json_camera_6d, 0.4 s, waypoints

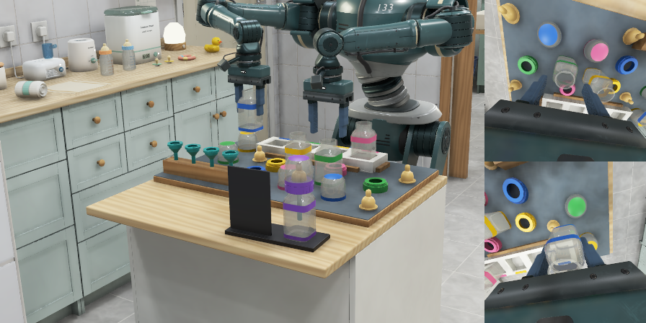R 21 -141 1948, 3 96 29, -79 -15 59, 55. L 205 -75 1716, 4 95 30, -79 -15 59, 68. Base. Camera 1401, -4 -95 -30
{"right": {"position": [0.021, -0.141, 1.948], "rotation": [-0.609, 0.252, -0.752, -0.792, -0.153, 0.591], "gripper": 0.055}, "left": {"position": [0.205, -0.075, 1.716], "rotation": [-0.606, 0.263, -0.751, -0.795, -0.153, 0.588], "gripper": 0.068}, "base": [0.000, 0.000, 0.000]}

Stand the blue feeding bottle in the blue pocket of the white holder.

{"right": {"position": [0.091, -0.135, 1.995], "rotation": [-0.593, 0.263, -0.761, -0.804, -0.143, 0.577], "gripper": 0.051}, "left": {"position": [0.204, -0.074, 1.716], "rotation": [-0.606, 0.256, -0.753, -0.794, -0.153, 0.588], "gripper": 0.068}, "base": [0.000, 0.000, 0.000]}
